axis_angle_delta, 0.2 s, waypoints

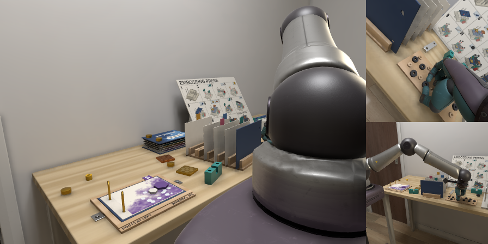R 360 -548 14, 0 0 -100, 95 31 0, 4, tips 18 32 107, 18 59 108, 6 43 69, -10 41 62, -21 40 56. Base. Camera -23 296 298, 71 -67 -21, -69 -72 -3

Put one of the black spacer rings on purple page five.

position: 0.0 -0.1 0.0; rotation: 0.06 0.06 1.00 0.5; gripper: 0.1; thumb: 0.0 0.2 -0.1; index: 0.0 -0.3 -0.1; middle: 0.0 0.0 0.0; ring: 0.0 0.0 -0.1; little: 0.0 0.0 0.0
base: 0.0 0.0 0.0
